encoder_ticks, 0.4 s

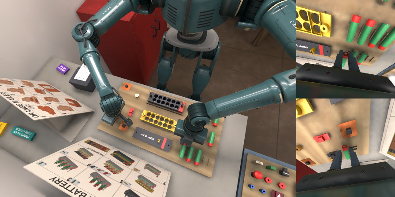R joints 83 27 -97 75 -103 91 -37, 538 -206 55, -2 -28 -96, 100 -6 0, 24. L joints 100 28 -122 93 -99 54 -111, 539 136 52, 29 -1 -96, 1 100 -1, 17. Torso joints 397. Base. Camera 663 97 701, -37 -26 -89, -38 92 -11
2996,2360,940,2901,878,3086,1625,24,3181,2366,656,3101,919,2666,786,17,397,0,0,2048

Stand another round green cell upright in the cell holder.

2996,2360,939,2901,878,3086,1625,24,3258,2493,774,3175,1173,2717,803,0,398,0,0,2048
